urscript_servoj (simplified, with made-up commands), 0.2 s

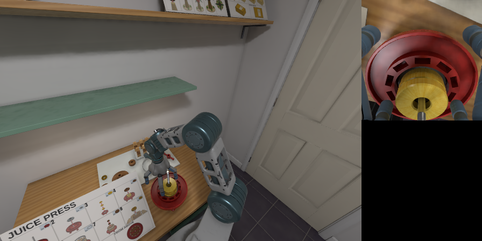R joints 69 -90 20 115 0 49 136, 430 -35 95, -7 -3 -100, -41 -91 5, 142, tips 0 -82 158, 82 0 158, 0 79 159, -79 0 159. Torso joints 588. Base. Camera 14 114 780, 69 -46 -55, -55 -83 0
servoj([1.1997, -1.5690, 0.3508, 2.0092, -0.0010, 0.8539, 2.3649])
rq_move(30)
set_thumb([0.000, -0.082, 0.158])
set_index([0.082, 0.000, 0.158])
set_middle([0.000, 0.079, 0.159])
set_ring([-0.079, 0.000, 0.159])
set_torso([0.588])
set_base([0.000, 0.000, 0.0000])

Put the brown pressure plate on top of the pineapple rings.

rq_move(23)
set_middle([0.000, 0.082, 0.157])
set_ring([-0.082, 0.000, 0.158])
set_base([0.000, 0.000, -0.0003])
